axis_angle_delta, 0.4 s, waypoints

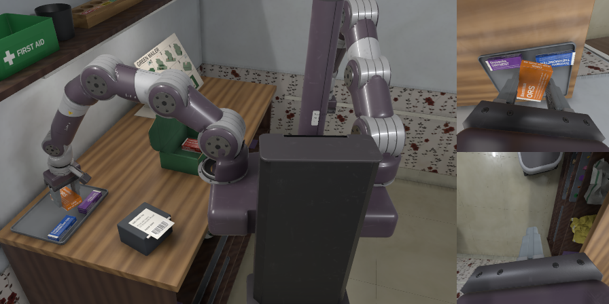R 457 -134 173, 0 0 -100, 1 100 0, 0. L 153 682 100, 10 16 -98, -81 58 1, 53. Base. Camera -746 151 908, 82 2 -57, 3 -100 -1

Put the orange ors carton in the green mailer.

right position: 0.0 0.1 0.0; rotation: 0.33 -0.93 0.16 0.1; gripper: 0.0
left position: 5.8 -13.7 4.1; rotation: -0.24 -0.02 0.97 4.2; gripper: 4.4
base: 0.0 0.0 0.0
